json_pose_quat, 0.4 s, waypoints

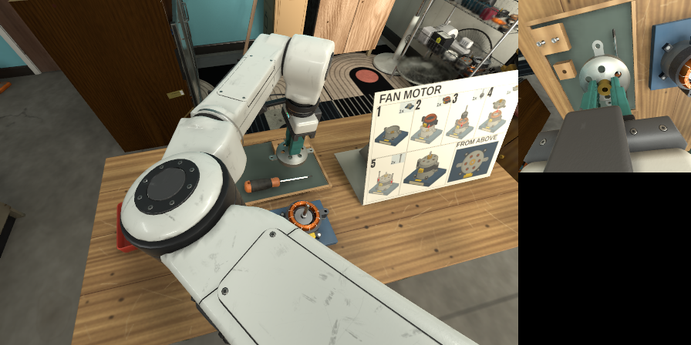R 870 17 134, 1 0 -100, -100 -3 -1, 21. Base. Head -12 56. Camera 512 181 575, 55 -11 -83, -20 -98 0
{"arm": {"position": [0.870, 0.017, 0.134], "rotation": [0.004, -0.717, 0.697, -0.001], "gripper": 0.021}, "base": [0.000, 0.000, 0.000], "head": [-0.204, 0.973]}

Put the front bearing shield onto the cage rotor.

{"arm": {"position": [0.724, 0.034, 0.208], "rotation": [0.001, -0.717, 0.697, 0.000], "gripper": 0.000}, "head": [-0.203, 0.973]}
